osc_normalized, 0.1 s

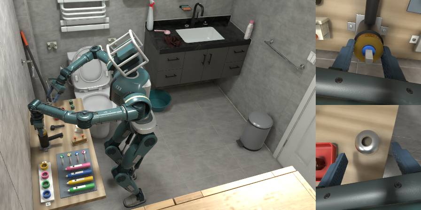R 527 -297 67, 58 26 -77, 41 -91 0, 79. L 605 91 126, -2 1 -100, 9 100 1, 47. Base. Camera 467 1479 1492, -30 -70 -65, -94 33 9

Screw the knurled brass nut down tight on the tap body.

[0.000, 0.000, 0.000, 0.000, 0.000, 0.000, -0.43, 0.000, 0.000, 0.000, -0.005, 0.005, -0.330, 0.32, 0.000, 0.000, 0.000]
